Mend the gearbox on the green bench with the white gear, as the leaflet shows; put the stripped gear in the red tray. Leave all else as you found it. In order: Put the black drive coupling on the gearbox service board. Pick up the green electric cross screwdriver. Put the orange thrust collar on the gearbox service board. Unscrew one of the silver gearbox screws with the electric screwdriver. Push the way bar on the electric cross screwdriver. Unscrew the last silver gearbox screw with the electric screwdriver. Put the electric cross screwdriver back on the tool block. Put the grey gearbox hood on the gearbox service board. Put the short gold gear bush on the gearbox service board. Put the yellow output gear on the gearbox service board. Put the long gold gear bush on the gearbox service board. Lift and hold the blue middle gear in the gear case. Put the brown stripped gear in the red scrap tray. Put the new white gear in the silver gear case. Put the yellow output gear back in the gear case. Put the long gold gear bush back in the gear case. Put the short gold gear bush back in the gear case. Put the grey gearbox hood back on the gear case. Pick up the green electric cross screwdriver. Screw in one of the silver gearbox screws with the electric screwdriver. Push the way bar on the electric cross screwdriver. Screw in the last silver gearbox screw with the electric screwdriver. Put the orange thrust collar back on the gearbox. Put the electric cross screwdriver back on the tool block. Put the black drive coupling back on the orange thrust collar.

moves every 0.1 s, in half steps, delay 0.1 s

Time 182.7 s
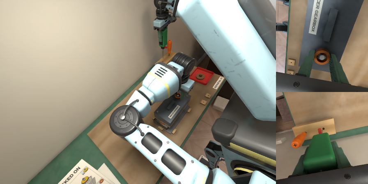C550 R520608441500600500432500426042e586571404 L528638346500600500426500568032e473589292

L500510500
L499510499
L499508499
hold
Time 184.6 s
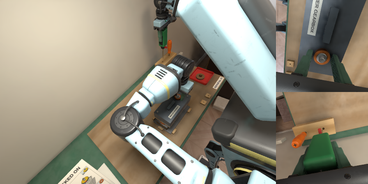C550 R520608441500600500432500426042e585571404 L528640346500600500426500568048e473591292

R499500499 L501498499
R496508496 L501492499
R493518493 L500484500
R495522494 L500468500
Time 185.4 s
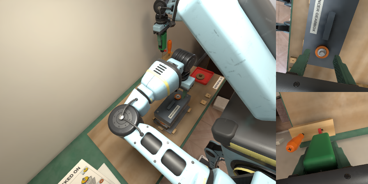C550 R519614440500600500432500426042e586574405 L527632346500600500426500568051e473586291

R499522499 L441498438
R499534499 L429512427
R501544499 L427518425e450512405
R501544499 L427522425e456510400
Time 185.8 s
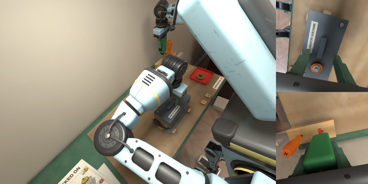C550 R519620440500600500432500426042e587577406 L515631333500600500426500568051e463587277

R500532500 L427522425
R500524500 L429526424
R500514500 L429530427
R501508499 L430536428
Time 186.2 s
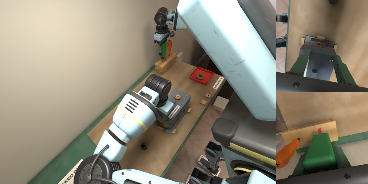C550 R519628440500600500432500426042e588581407 L499636317500600500426500568051e455591254

L433542431
L438550435
L442560439e507516410
L453570451e511516428
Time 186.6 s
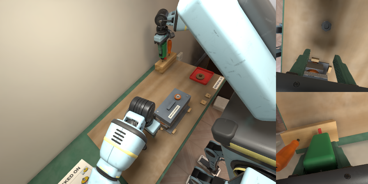C550 R519630440500600500432500426042e589581408 L484645302500600500426500568051e453596231

L465572464
L481556482
L493538493
L499518499
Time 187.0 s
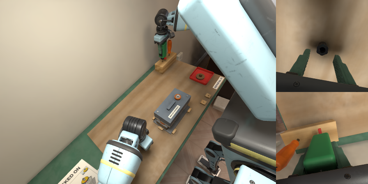C550 R519629440500600500432500426042e589581407 L476660294500600500426500568051e456600220

hold
hold
L500500500
L500514500
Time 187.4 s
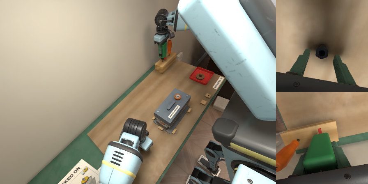C550 R519630440500600500432500426042e589581407 L476662294500600500426500568051e456601220

L500528500
L500534500
L500532500
L501520499
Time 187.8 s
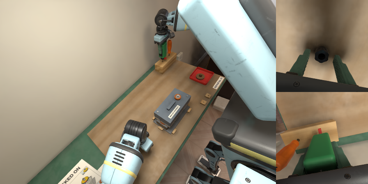C550 R519629440500600500432500426042e589581407 L476667294500600500426500568051e456603220

hold
hold
R500500500500500500522 L500500500500500500460
L500500500500500500460
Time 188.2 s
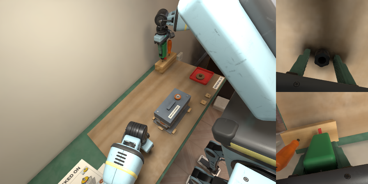C550 R519629440500600500432500426042e589581407 L476669294500600500426500568051e456604220

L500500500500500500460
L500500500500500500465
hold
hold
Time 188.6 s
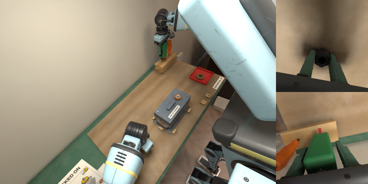C550 R519629440500600500432500426064e589581407 L476670294500600500426500568029e456604220

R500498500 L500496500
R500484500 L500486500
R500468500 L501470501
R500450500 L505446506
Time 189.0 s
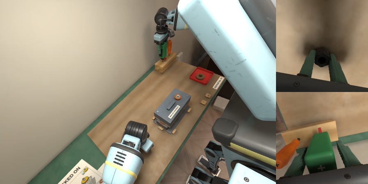C550 R519627440500600500432500426064e588580407 L476667294500600500426500568029e456604220

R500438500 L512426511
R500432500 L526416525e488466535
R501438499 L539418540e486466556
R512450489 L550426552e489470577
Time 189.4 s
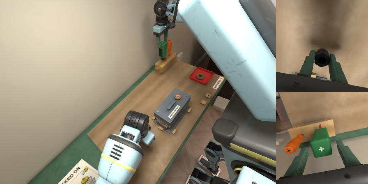C550 R519614440500600500432500426064e587575406 L480651298500600500426500568029e455598224

R525460474 L559434560
R545470454 L563448564
R560478438 L565458566
R566480430 L567464566
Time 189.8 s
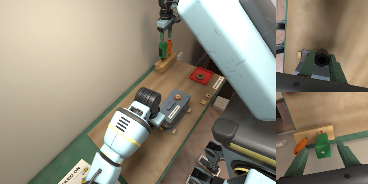C550 R526606432500600500432500426064e594571408 L493638311500600499426500568029e453592243

R566482427 L569468570e520476600
R553486442 L573470575
R536492462 L574474576
R518498481 L573480575
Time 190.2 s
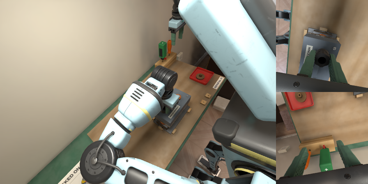C550 R538602419500600501432500426064e611570412 L509631327500600499426500568029e458588266

R505500493 L573484575
L567494569
L556506560
L538516539e529500538
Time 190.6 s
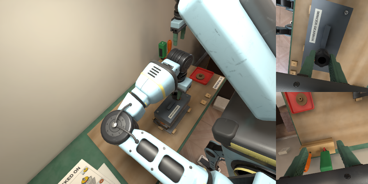C550 R540602417500600500432500426064e613571412 L524629342500600499426500568029e469585286

Re501494499 L519522518
L505516506
hold
hold
